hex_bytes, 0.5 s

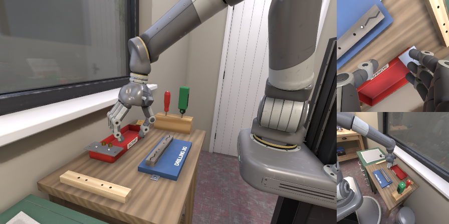R -120 252 557, -15 99 -6, -85 -16 -51, 63, tips 0 -44 176, 30 42 178, 0 42 178, -30 42 178. Camera 1200, 1 29 96, 100 -5 0

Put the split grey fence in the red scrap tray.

91850B76670172EE45949800800800800800800800800800800800800
